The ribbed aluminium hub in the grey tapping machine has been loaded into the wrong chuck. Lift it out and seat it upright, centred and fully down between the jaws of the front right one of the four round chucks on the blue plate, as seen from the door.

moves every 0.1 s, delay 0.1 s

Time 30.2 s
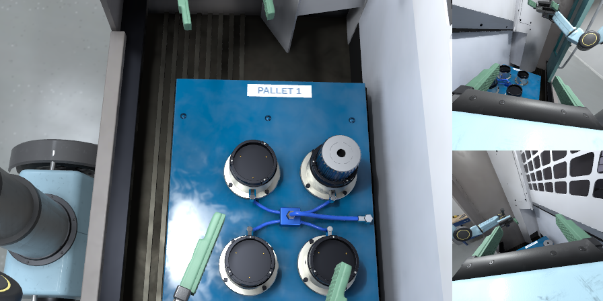C571 R512621268537506593593505463110e431644251 L500665354515507401401498485110e424652379

hold
L500501500
L500503500
R500499500e502504500 L500505500e500506500
Re504507500 L500508500e500510500
Re504509500 L500511500e500513500
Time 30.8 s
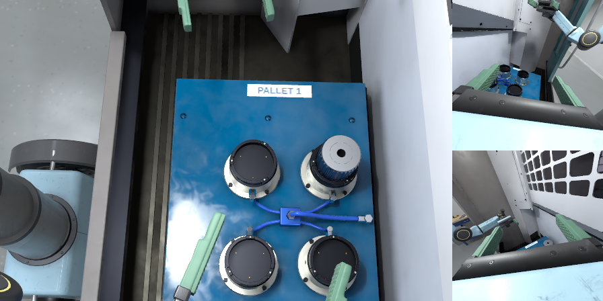C571 R512621268537506593593505463110e431645251 L500666354515507401401498485110e424653379

Re505509500 L500512500e500513500
Re505510499 L500515500e500515500
Re506511499 L500517500e500517500
Re507512499 L500518500e500519500
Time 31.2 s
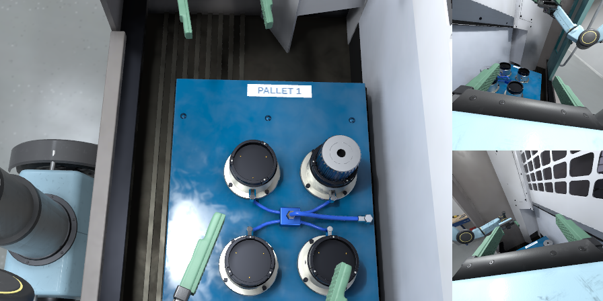C571 R512620268537506593593505463110e433649251 L500672354515507401401498485110e424659379

Re508512499 L500519500e500520500
Re508512499 L500521500e500520500
Re508512499 L500522500e501520500
Re508511499 L500522501e501520500
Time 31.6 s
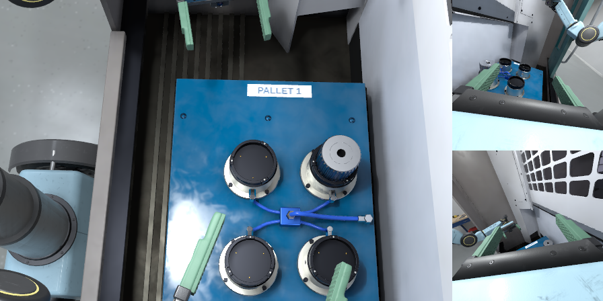C571 R512621268537507593593505463110e436654251 L500680354515507401401498485110e424667379

R501500500e508511499 L500521500e500520500
Re508511498 L500521500e500520500
Re508511498 L500521500e500521500
Re508511499 L500520500e500521500
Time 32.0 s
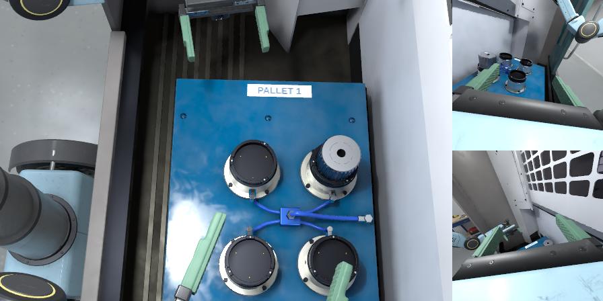C571 R512621268537507593593505463110e439659250 L500690354515507401401498485110e424676379

Re508510499 L500518500e500521500
R500500500e507509498 L500516500e500519500
Re506508498 L500514500e500516500
Re505506499 L500512500e500513500
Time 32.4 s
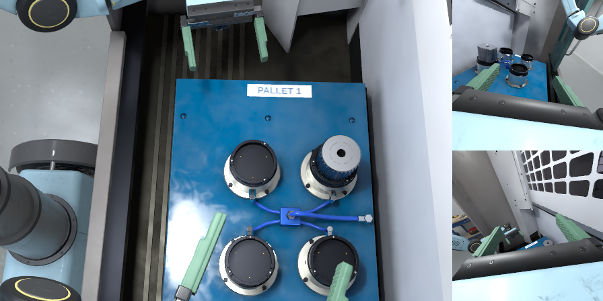C571 R512621268537507593593505463110e442664250 L500698354515507401401498485110e424685379

R500501500 L500509500e500509500
L500507500e500506500
Le500504500
L500502500
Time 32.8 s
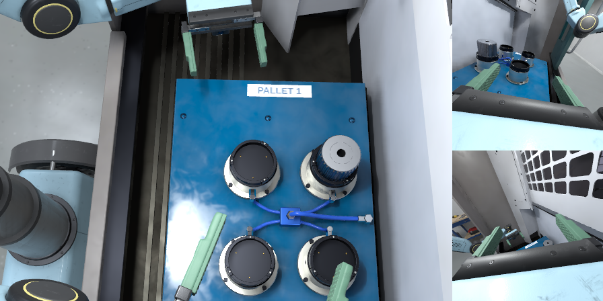C571 R512621268537506593593505463110e444665249 L500702354515507401401498485110e424689379

hold
hold
L507499494502497501500e499501499
L515497488504495502500e498501498
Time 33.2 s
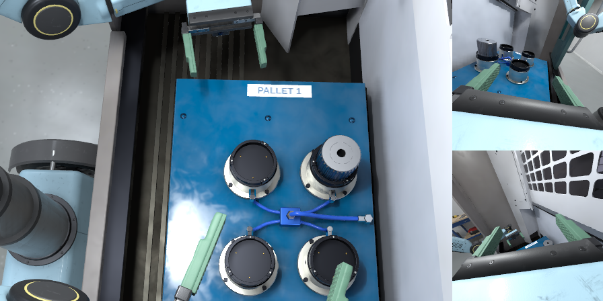C571 R512621268537506593593505463110e444666249 L501702354515507401401498485110e424690379

L520496483507492503500e499501493
L522496481509490504500e499501487
L523496480509488505500e499501484
L524497481510487505500e500501484
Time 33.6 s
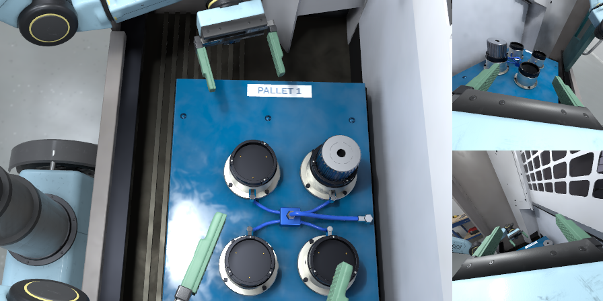C571 R512621268537506593593505463110e444666249 L509701346527519405404496472110e423690376

L523497482511487505500
L522497483511487505500
L521497483510487505500
L522497484510487505500
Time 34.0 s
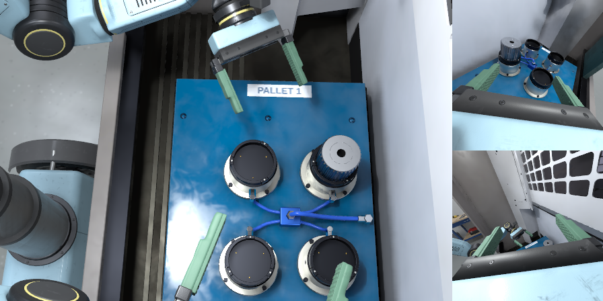C571 R512621268537506593593505463110e444666249 L519699339542536417412494453110e424690369

L522498484510488505500
L523498483511488505500
L524501481511487505500
L525502480510487505500
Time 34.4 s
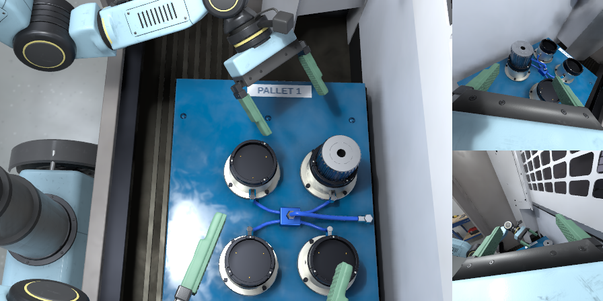C571 R512621268537506593593505463110e444666249 L529699331553551432422497437110e427687362

L523506480508490504500
L521508482506493503500
L515509487504496502500
L510507492
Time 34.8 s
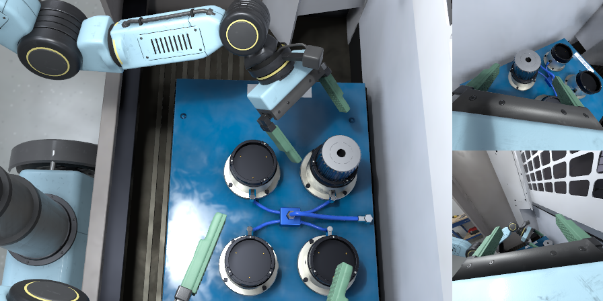C571 R512621268537506593593505463110e444666249 L539701323558561446432500427110e432681355

L504504496
hold
hold
L506507494500500500490
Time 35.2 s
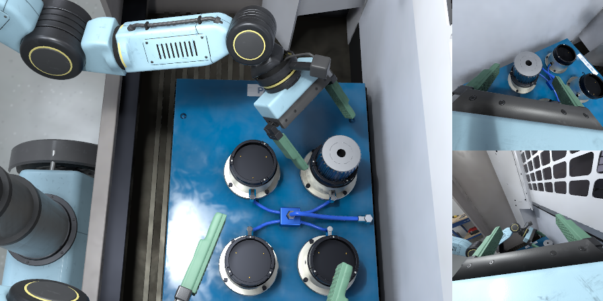C571 R512621268537506593593505463110e444666249 L540703321558562447432500427110e434679354

L513514488500500500480
L517516486
L516516487499500500490
L511512490
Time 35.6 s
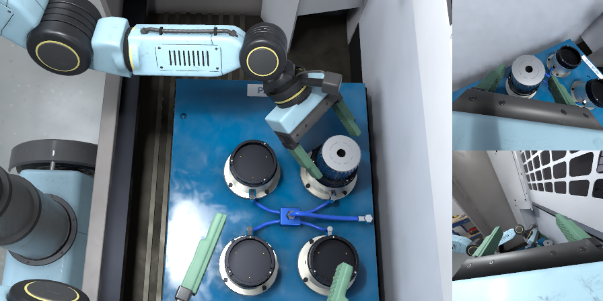C571 R512621268537506593593505463110e444666249 L546708317558562446432500427083e439674354

L507508494
L504504497
hold
hold
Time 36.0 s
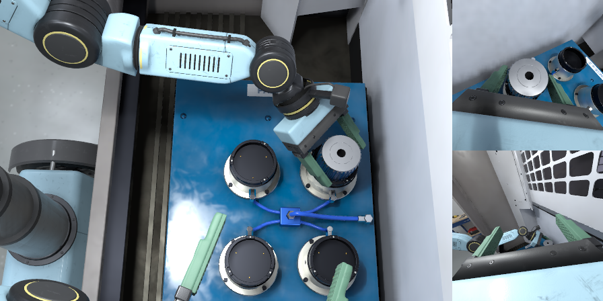C571 R512621268537506593593505463110e444666249 L549711314558561446432499427080e443668354

L499500500500500500460
L500500500500500500460
L500500500500500500460
L500500500500500500490
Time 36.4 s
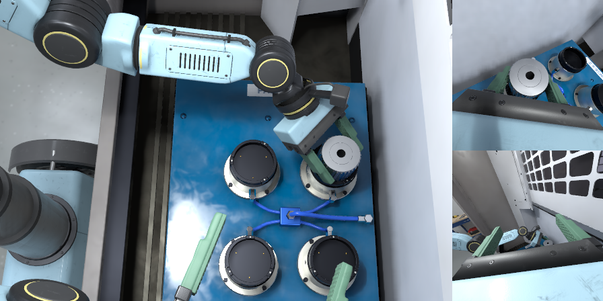C571 R512621268537506593593505463110e444666249 L549711314558561446432499427067e443668354

L500500500500500500490
L500500500500500500490
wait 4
L500494500
L500488500
L499477498
L496471495500501499500
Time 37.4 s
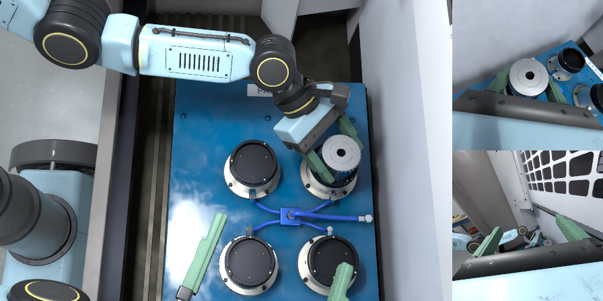C571 R512621268537506593593505463110e444666249 L549710314557562446432499427067e443669354

L486474484500504499500e492509496
L476483473500507500500e488515500
L469492465500509500500e486516499
L468496463499510500500e486514496
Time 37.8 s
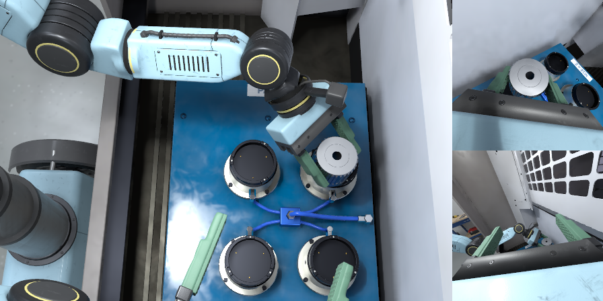C571 R512621268537506593593505463110e444666249 L543700308555562444428500430067e439673352

L468498462499510500500e488512497
L467499463500510500500e488510496
L467498464500510500500e489508497
L468497464499509499500e491507498
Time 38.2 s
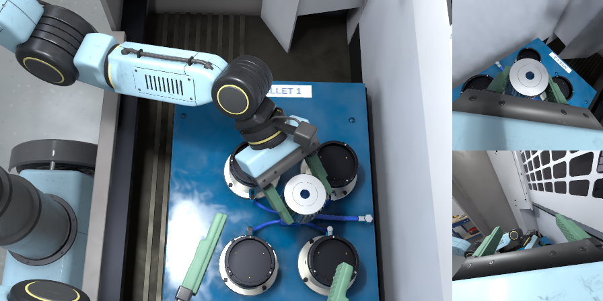C571 R512621268537506593593505463110e444666249 L529700292546562436419500441067e434678351

L470499466499507500500e490507494
L472500469499506500500e491506494
L477502475e493505499
L484504482e494504499
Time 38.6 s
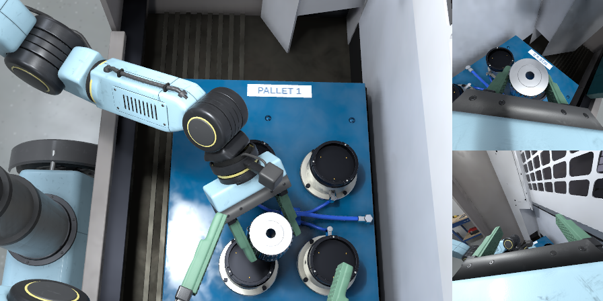C571 R512621268537506593593505463110e444666249 L516700277538562431413499451067e429681349

L491506490e495503498
L496505495
L499502499
hold
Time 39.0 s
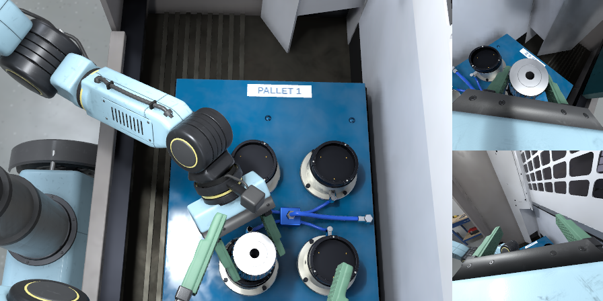C571 R512621268537506593593505463110e444666249 L511703272538561431413500452067e427682348

hold
L499499501
L498500502
L497502502
L498503501
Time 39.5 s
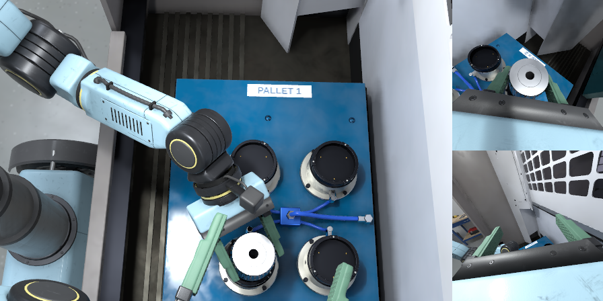C571 R512621268537506593593505463110e444666249 L511703272538561431412500452067e427683348

L499504500
L500504500
L500504501
L499503501
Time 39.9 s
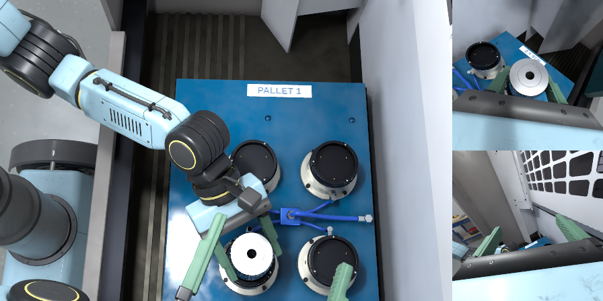C571 R512621268537506593593505463110e444666249 L510706272538562431412500452067e426683349

L499504500
L500504500
L500504500
L500503501
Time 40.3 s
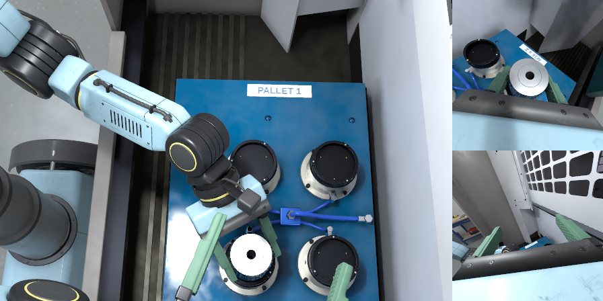C571 R512621268537506593593505463110e444666249 L510708272538561431412500452067e426684349

L499504501
L500504500
L500504500
L500503500
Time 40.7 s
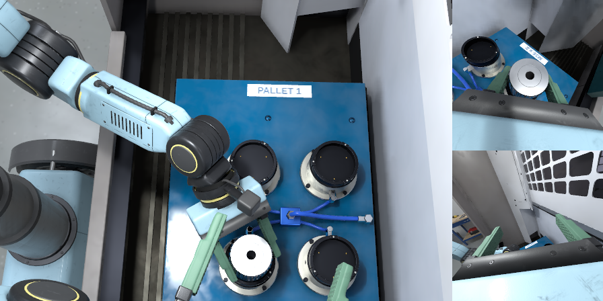C571 R512621268537506593593505463110e444666249 L510710272538561431413500452067e425684349

L499503501
L499502500
hold
hold
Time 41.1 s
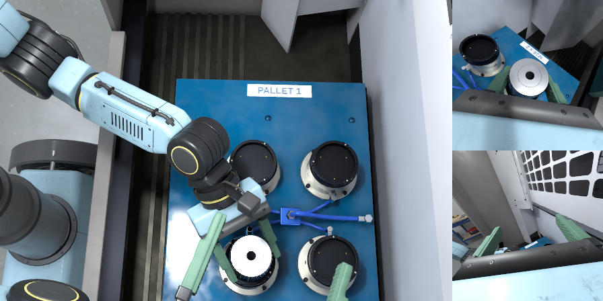C571 R512621268537506593593505463110e444666249 L510712272538561431412500452067e425684348

L500499500
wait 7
L500499500500500500513
L500500500
hold
hold
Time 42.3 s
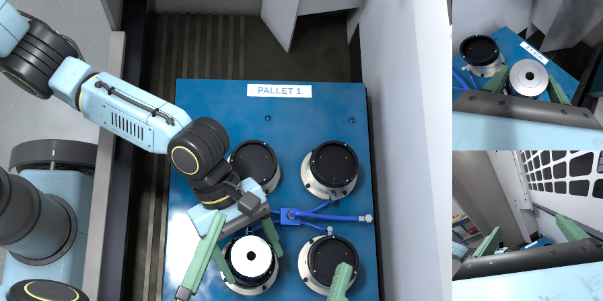C571 R512621268537506593593505463110e444666249 L510711272538561431412500452080e425684348

L500501501500500500530
L497497504
L494491510
L490483517501500500500
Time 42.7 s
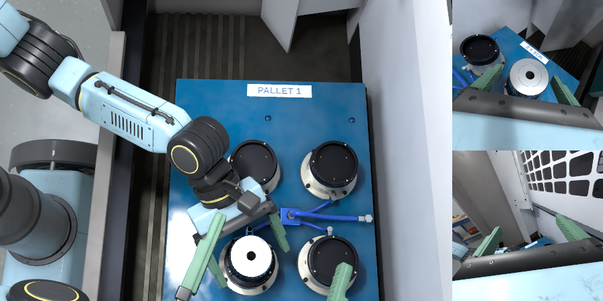C571 R512621268537506593593505463110e444666249 L510711273538561431412500452108e425684349

L488476523502500501500
L486474525502500502500
L486474524503500502500
L489478521
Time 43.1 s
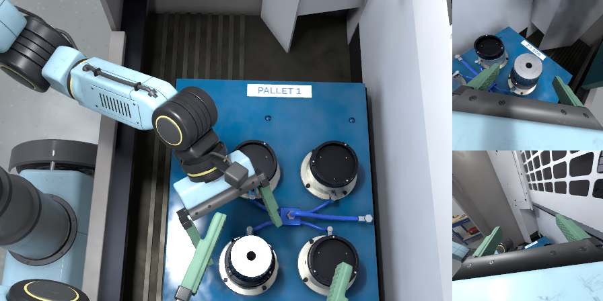C571 R512621268537506593593505463110e444666249 L505702282538563432413500451110e422688354

L492483516502500501500
L495490510
hold
hold
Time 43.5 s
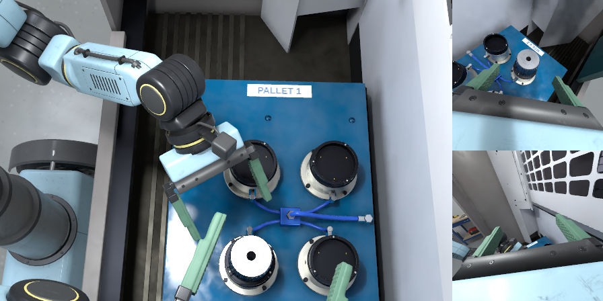C571 R512621268537506593593505463110e444666249 L501694289537565434413500451110e421690357

hold
hold
hold
hold
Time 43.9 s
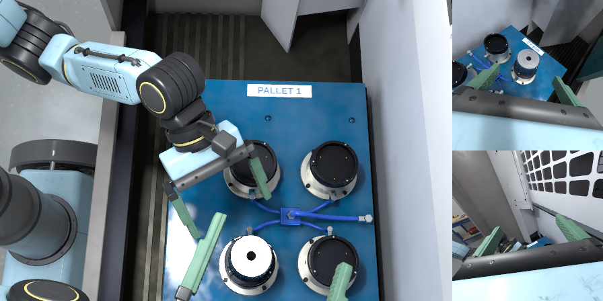C571 R512621268537506593593505463110e444666249 L501694289537566434413500451110e421690357

hold
hold
hold
hold
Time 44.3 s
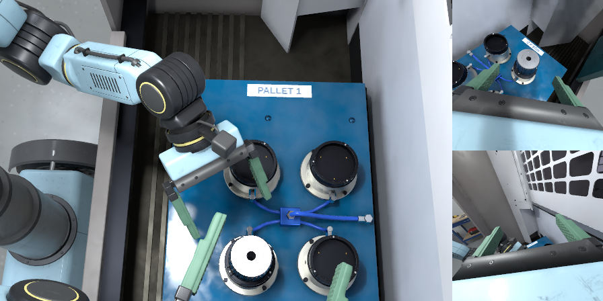C571 R512621268537506593593505463110e444666249 L501694289537566434413500451110e421690357

done
